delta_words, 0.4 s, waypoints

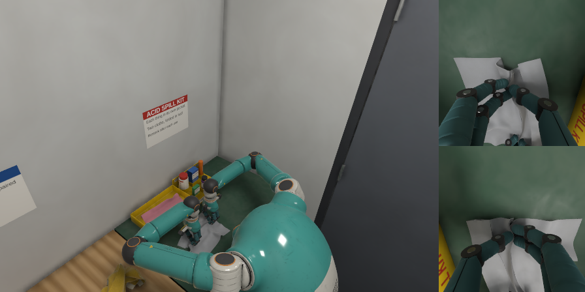R -12 1101 977, 0 100 0, 80 0 -60, 0, tips 0 -6 142, 12 8 145, -12 10 145. L -92 1079 834, -1 100 0, -78 -1 62, 0, tips 0 4 145, 12 -14 144, -12 -5 148. Base. Camera 1117, 2 55 84, 100 -3 0

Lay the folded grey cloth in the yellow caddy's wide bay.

R up 20 tipaway 0t500506498i500495498m500492498 L left 12 up 12 away 4 tipaway 0t500489494i500499500m500515493 B499500500
